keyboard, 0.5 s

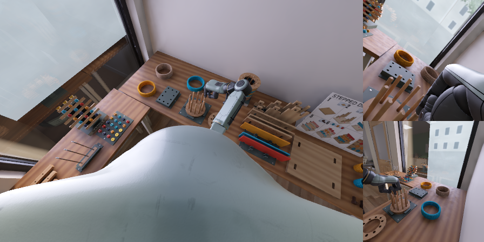R 170 712 537, -19 97 15, -74 -24 63, 0, tips 27 53 97, 23 58 149, 7 52 90, -14 49 80. Base. Head 5 64. Camera 1712, 0 90 44, 100 0 0

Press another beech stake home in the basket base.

> f20 w2 index 1 -2 -1
